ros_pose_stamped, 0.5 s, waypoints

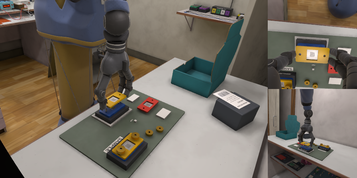R 527 -572 78, 0 0 -100, 14 99 0, 90, tips 0 -57 177, 15 56 178, -15 55 178. Base. Camera 843 -1121 498, -35 78 -52, 89 44 8
pose: {position: {x: 0.5269, y: -0.5717, z: 0.0778}, orientation: {x: -0.071, y: -0.997, z: -0.001, w: 0.002}}
gripper: {position: 0.0903}
thumb: {thumb_x: 0.0000, thumb_y: -0.0571, thumb_z: 0.1767}
index: {index_x: 0.0152, index_y: 0.0558, index_z: 0.1778}
middle: {middle_x: -0.0152, middle_y: 0.0554, middle_z: 0.1780}
base: {forward: 0.0000, left: 0.0000, turn_left: 0.000}

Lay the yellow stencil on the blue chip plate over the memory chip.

pose: {position: {x: 0.5265, y: -0.5754, z: 0.0674}, orientation: {x: -0.072, y: -0.997, z: 0.002, w: 0.002}}
gripper: {position: 0.0765}
thumb: {thumb_x: 0.0000, thumb_y: -0.0503, thumb_z: 0.1758}
index: {index_x: 0.0152, index_y: 0.0503, index_z: 0.1778}
middle: {middle_x: -0.0152, middle_y: 0.0494, middle_z: 0.1779}
base: {forward: 0.0001, left: 0.0007, turn_left: 0.000}
